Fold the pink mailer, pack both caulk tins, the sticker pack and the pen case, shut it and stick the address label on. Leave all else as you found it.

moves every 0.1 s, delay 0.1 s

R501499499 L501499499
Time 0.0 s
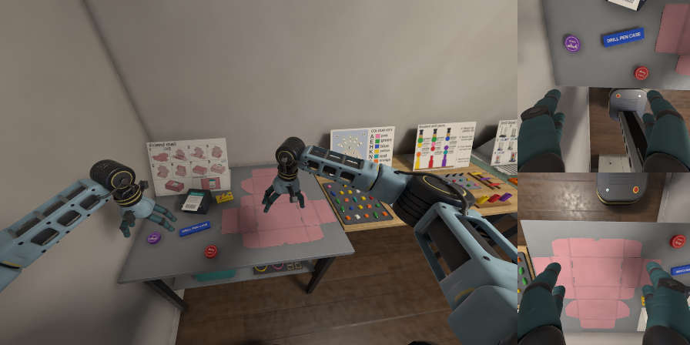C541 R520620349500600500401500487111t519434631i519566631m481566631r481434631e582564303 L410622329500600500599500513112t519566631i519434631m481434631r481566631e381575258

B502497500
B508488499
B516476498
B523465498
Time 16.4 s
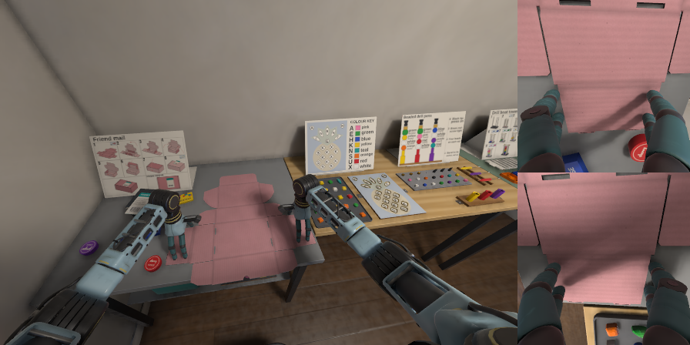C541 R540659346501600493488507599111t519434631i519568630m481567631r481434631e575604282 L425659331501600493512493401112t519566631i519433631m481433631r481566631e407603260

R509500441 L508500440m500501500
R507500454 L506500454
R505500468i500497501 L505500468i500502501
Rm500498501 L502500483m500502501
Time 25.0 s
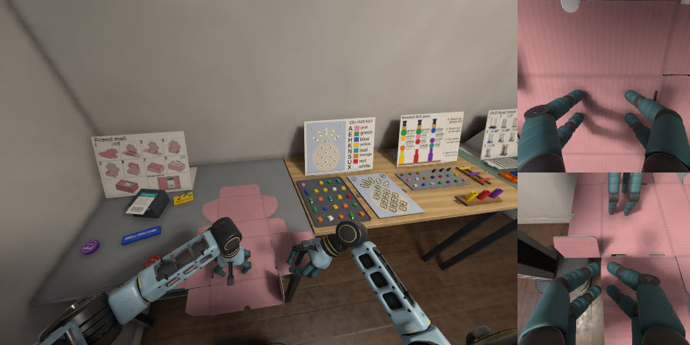C541 R530650313436576492488501599007t518489631i519512632m481511631r481489631e582615244 L476660312500600500401500489054t519536631i519465630m481463631r481539631e415606264

R518500571500501508500
R517500571500501508500
R516501571500501508500 L497510498504500501500
R515502571500501508500 L497510497510500502500
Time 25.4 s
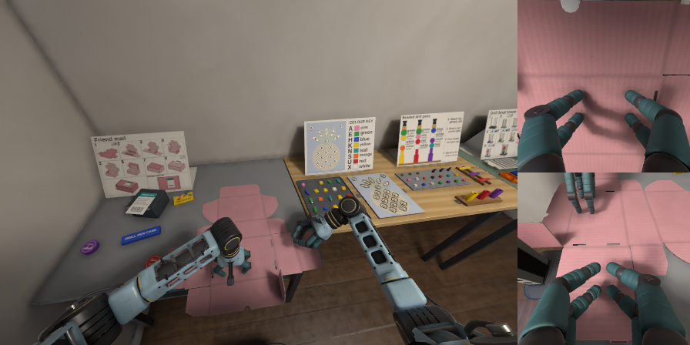C541 R537650337428569491488501599006t518489631i519511631m481511631r481489631e579612266 L476660311500600501401500489054t519536631i519465630m481463631r481539631e415606264

R509507564500501507500 L497510496516499502500
R501513553500501506500 L497510496520499503500
R494518541500501504500 L497510496523499503500
R493514525 L497510496526500503500
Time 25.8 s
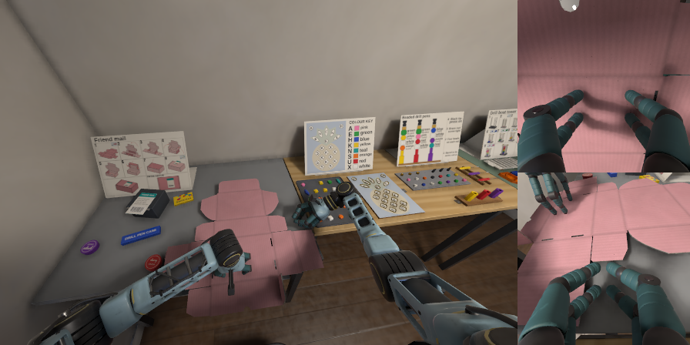C541 R539654357421561490488501599006t518489631i519511631m481511631r481489631e572599290 L476659311497598522401499489054t519536630i519465630m481462631r481539631e411607260

L497511497527500503500
R498504505 L497511498524500502500
R497503502 L498511499519500502500
R487503501 L497511501512500501500
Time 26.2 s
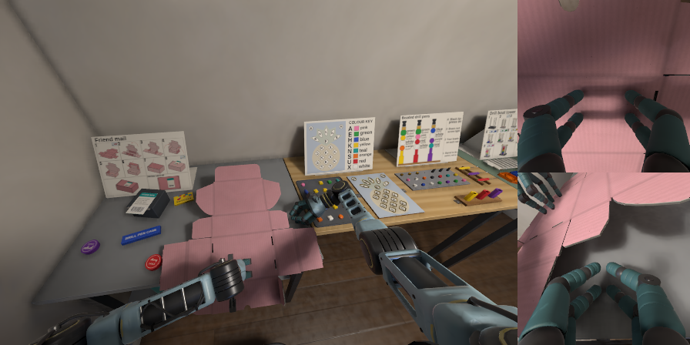C541 R538655360422561491489500599006t518489631i519511631m481511631r481489631e569594295 L476659310494587548401499489054t519536630i519466630m481462631r481540631e408609255

R474502499
R465502498
R463501497 L496511504500500499500
R473501498 L496511505495500499500
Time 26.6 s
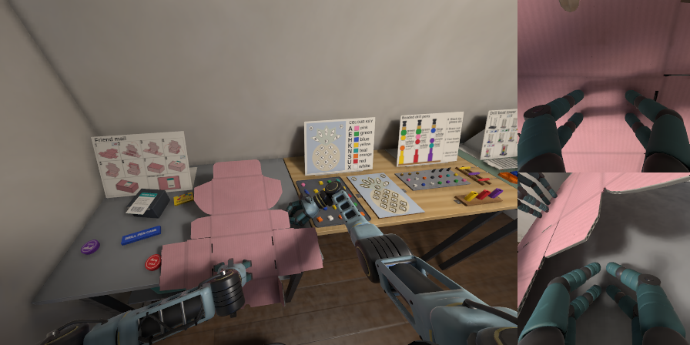C541 R528656359422562491489500599006t518489631i519511631m481511631r481489631e566599291 L476659309494585552401499489054t519536630i519466630m481462631r481540631e408609254

R486501499 L496511506489499498500
L496511508482499497500
Rt500501500 L496512508478499497500
L496512508475499496500
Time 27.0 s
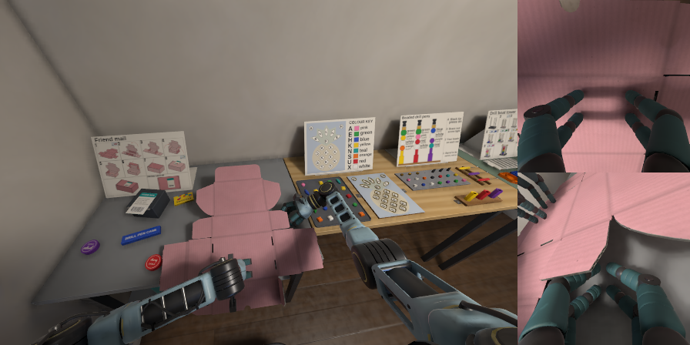C541 R525656358422562491489500599006t518489631i519511631m481511631r481489631e565601290 L476659310495593536401499489055t518536630i519466630m481462631r481540631e410608257

L496512507475499496500
L496512506478499497500
R499500499500500501500 L496512504481499497500
R500500487500500503500t500499500 L496511502487499498500
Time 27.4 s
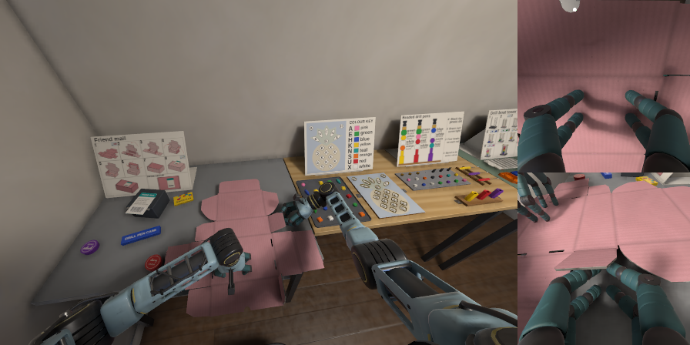C541 R525656358422562491489500599005t518490631i519511631m481511631r481489631e565601290 L476659311498599511401500490055t519536630i519466630m481462631r481540631e413607261

R499498476500500505500 L497511501491499499500
R491492474500500500500
R479486479501500493500
R468485487502499484500i500499500
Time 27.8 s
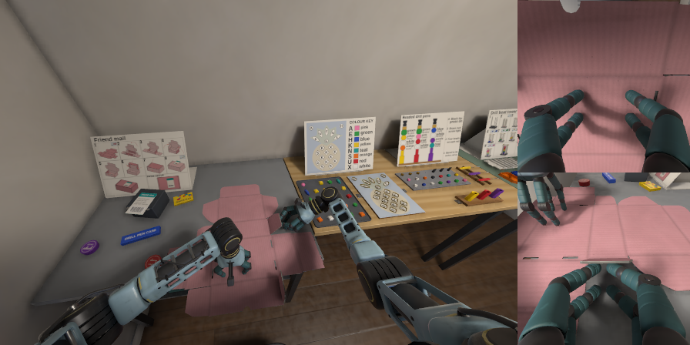C541 R522654351422562492489500599006t518489631i519512631m481511631r481489631e568608280 L476660311500600500401500490055t519537631i519466630m481462630r481540631e415606264

R462489491503499477500
R461495494503500471500
R463501495504500466500
R468506496505500464500
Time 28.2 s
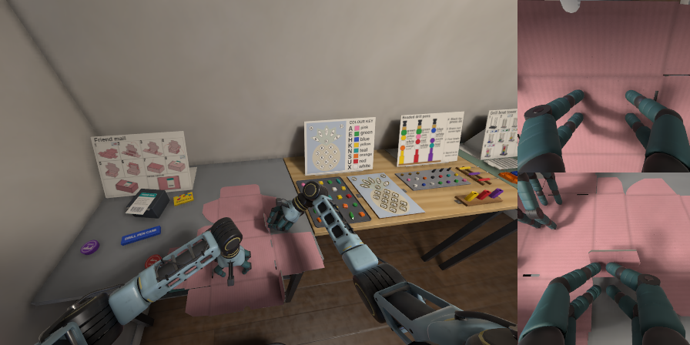C541 R510652348445584493489501599005t518489631i519511631m481511631r481489631e564609279 L476660311500600500401500490055t519537631i519466630m481462630r481540631e416606264

R471510497505500463500
R476513498505500465500
R481515498504500469500
R488511499503500479500
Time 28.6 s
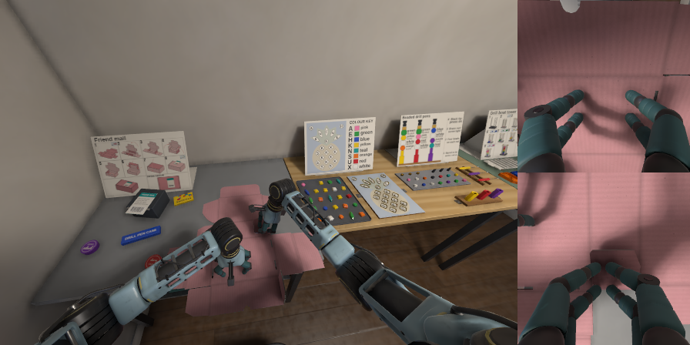C541 R503657347484599498489501599005t518489631i519510631m481511631r481489631e554606286 L476660311500600500401500490055t519537631i519466630m481462631r481540631e416606264

hold
Ri500501501
Ri500502501
hold
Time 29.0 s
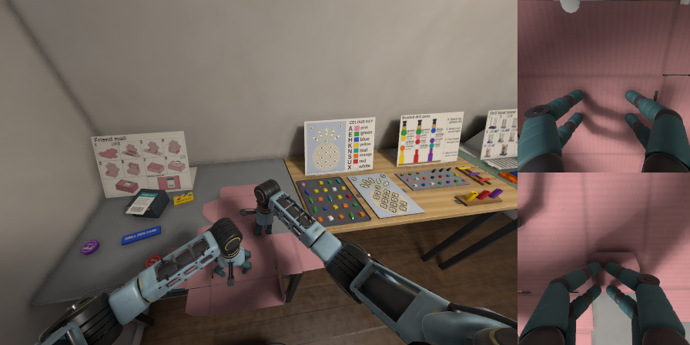C541 R502658348493600499489500599004t518489631i519510631m481511631r481489631e551604287 L476660311500600500401500490055t519536631i519465630m481462631r481540631e416606264

hold
R510494502498500513500t500487501i500516501m500512500r500488500
R521485504497499525500t500484500i500519500m500513500
R531476506497494530500t500487500i500519500
R533473507498487526500t500496499i500513498
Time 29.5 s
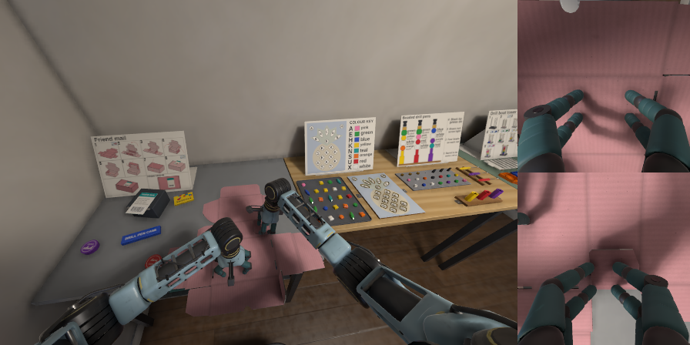C541 R506654348473596497487500599033t518475631i519525631m481522632r481479632e559607284 L476660311500600500401500490055t519536631i519465630m481462631r481539631e416606264

R527470507501477514500t500501500i500504500
R520468506505468503500i500496500
R513469505508462496500i500494500
R509474505509460493500i500494500
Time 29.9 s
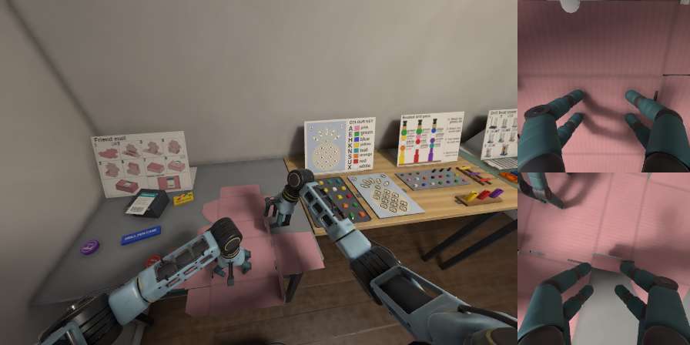C541 R514643350466593490456493590034t518476631i519527631m481524632r481477631e565603287 L476660311500600500401500490055t519536631i519465630m481462631r481540631e416606264

R503481505510459492500
R498489505510459492500
R492494505510460492500
R490498505510460492500
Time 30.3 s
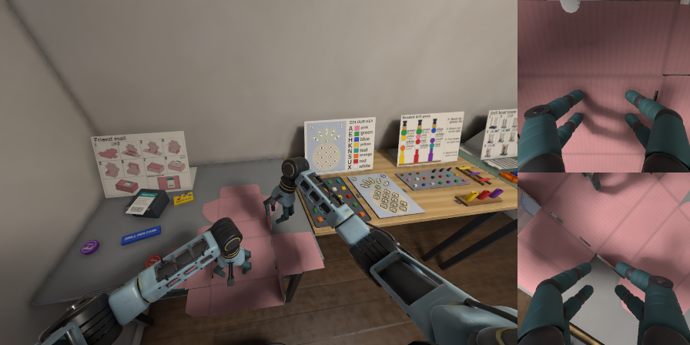C541 R515639351480597489419490558031t518476631i519524631m481524632r481477631e564597293 L476660311500600500401500490055t519536631i519466630m481462631r481540631e416606264

R489499504510460492500
R489500504510460492500
R489501504510460492500
R490501504510462492500
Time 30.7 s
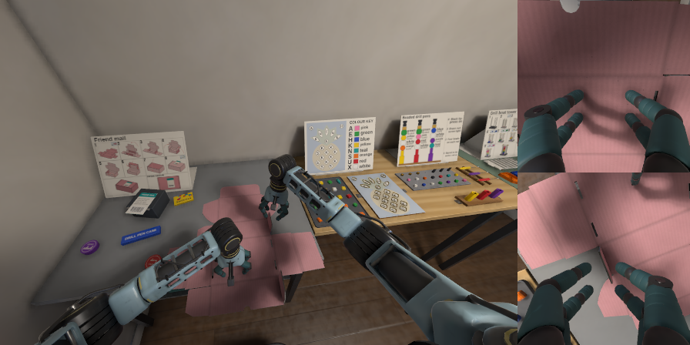C541 R511639353494600494401495513031t518476631i519523631m481524632r481477631e561593297 L476660311500600500401500490055t519536631i519465630m481462631r481540631e416606264

R493500502507473495500
R496500501
hold
hold
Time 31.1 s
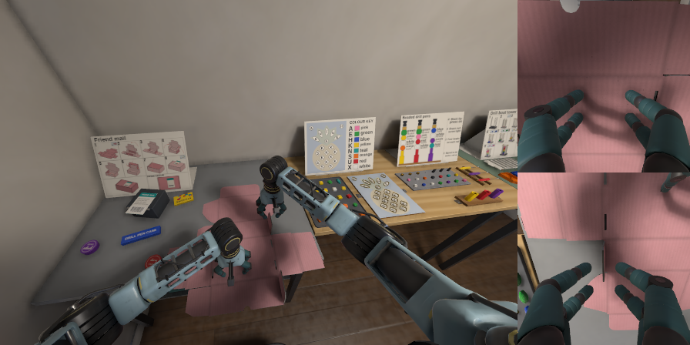C541 R510639354500600500401500489031t518476631i519523631m481524632r481477631e561592298 L476660311500600500401500490055t519536631i519465630m481462631r481540631e416606264

hold
hold
hold
R499501501
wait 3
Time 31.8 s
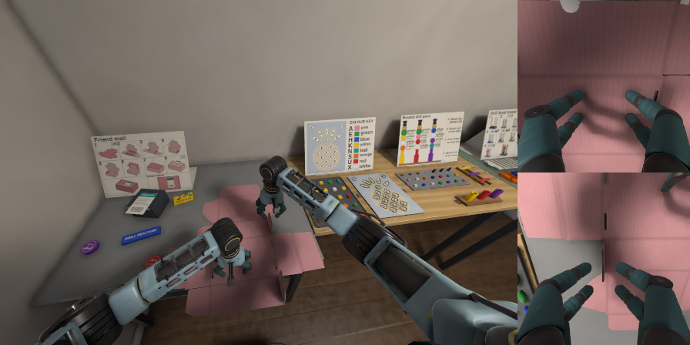C541 R510639354500600500401500489031t518476631i519523631m481524632r481477631e560592298 L476660311500600500401500490055t519536631i519465630m481462631r481540631e416606264

R499508500t500504500i500496500m500496500r500504500
R499515500t500507498i500491498m500489497r500510497
R500521500500500499500t500503500i500497500m500496500r500503500
R500522501t500507498i500490497m500488496r500512496
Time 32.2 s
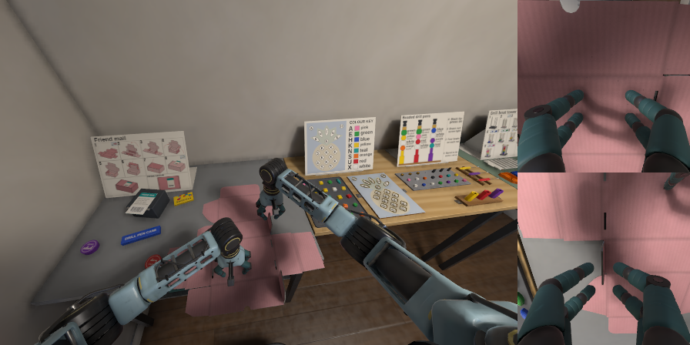C541 R509643354500600500401500489020t518481630i519518630m481517630r481483630e560593297 L476660311500600500401500490055t519536631i519465630m481462631r481540631e416606264

R501523501t500499501i500502501m500502501r500498501
R501522500501500500500i500502501r500497501
R500515500
hold
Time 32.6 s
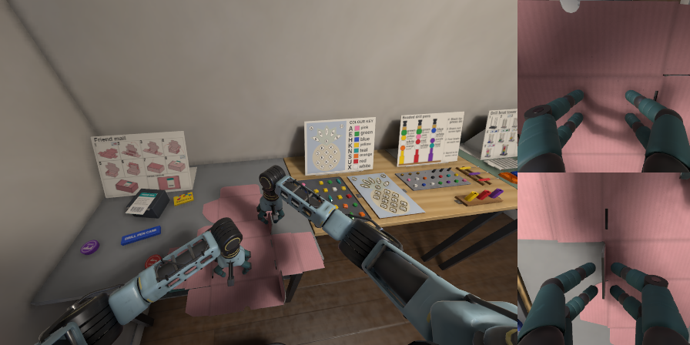C541 R510650354500600500401500489021t518481631i519519631m481518631r481482631e559594296 L476660311500600500401500490055t519536631i519465630m481462631r481540631e416606264

R499502500
hold
hold
Rt500493500i500499500m500492500r500508500
Rm500484494r500516494
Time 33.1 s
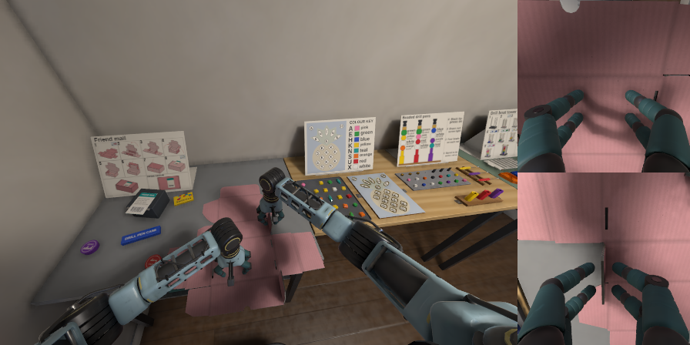C541 R510651354500600500401500489023t518479631i519519631m481518631r481482631e559595296 L476660311500600500401500490055t519536631i519465630m481462631r481540631e416606264

Rt500494500m500484494r500516494
Rm500485493r500515493
Rm500485492r500515492
hold
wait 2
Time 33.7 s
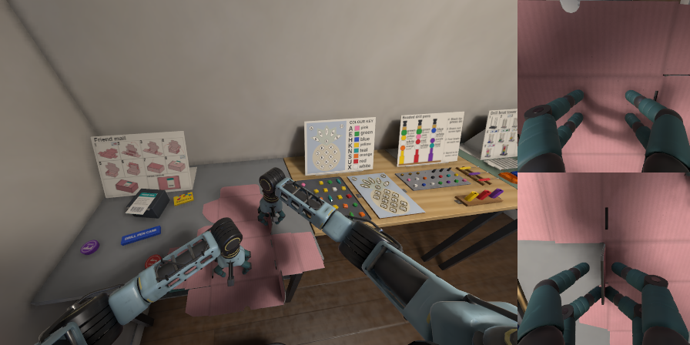C541 R510651354500600500401500489028t518473631i519518631m481507628r481493628e559595296 L476660311500600500401500490055t519536631i519465630m481462631r481540631e416606264

hold
R500496497
R501492494
R501490491
R501489490
R501490489
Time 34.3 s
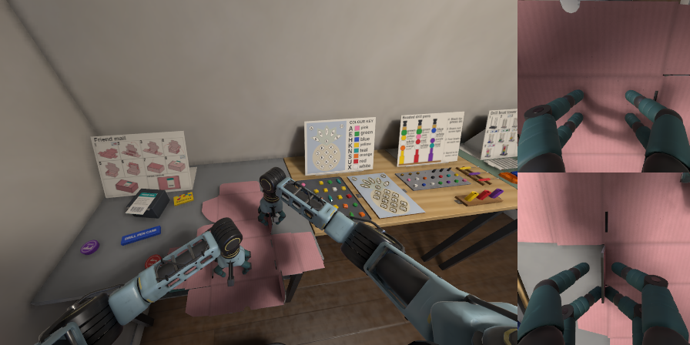C541 R510648352500600501401500489028t518473631i519518631m481507628r481493628e561595295 L476660311500600500401500490055t519537631i519465630m481462631r481540631e416606264

R501490488
R501491487
R500492487
R500493486
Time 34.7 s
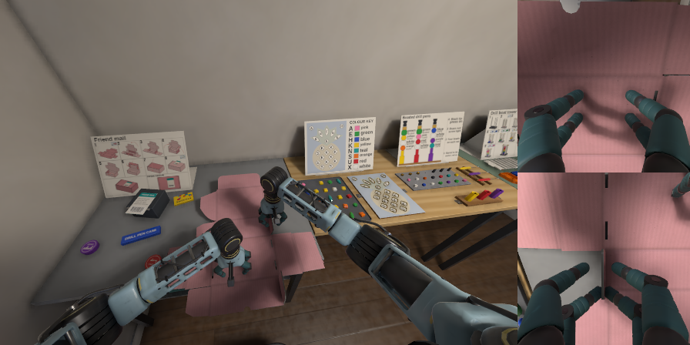C541 R510645349500600501401500489028t518473631i519518631m481507628r481493628e563596294 L476659311500600501401500490055t519537631i519465631m481462630r481539631e416606264

R501494486
R501495485
R501496485
R501497485
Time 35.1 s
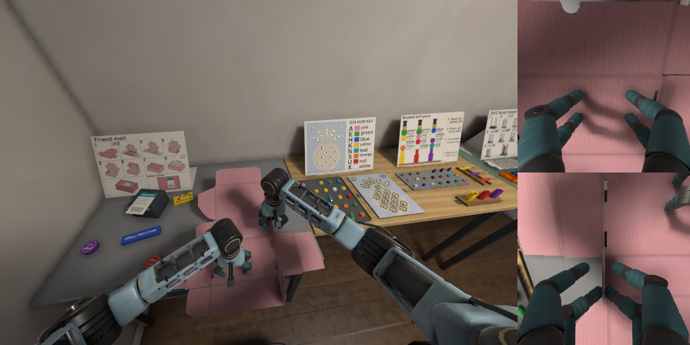C541 R511643344500600501401500489028t518473631i519518631m481507628r481493628e567598292 L476660311500600501401500490055t519537631i519465631m481462630r481539631e416606264

R501498485
R500499484
R500500484
R500501484
